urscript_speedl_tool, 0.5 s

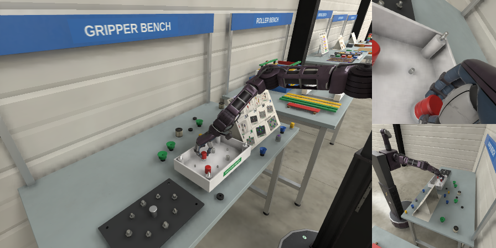R 67 559 739, -1 100 0, -99 -1 -11, 18, tips 11 22 104, 18 53 105, 5 53 104, -9 36 47, -19 35 43. Base. Camera 635, -1 47 88, 100 3 0

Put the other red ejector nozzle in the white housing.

speedl(in_tool([-0.002, 0.003, -0.030, 0.00, 0.00, 0.00]), a=5)
rq_move(246)
set_thumb([0.000, 0.000, 0.000])
set_index([0.000, 0.000, 0.000])
set_middle([0.000, 0.000, 0.000])
set_ring([0.000, 0.000, 0.000])
set_little([0.000, 0.000, 0.000])
set_base([0.000, 0.000, 0.000])
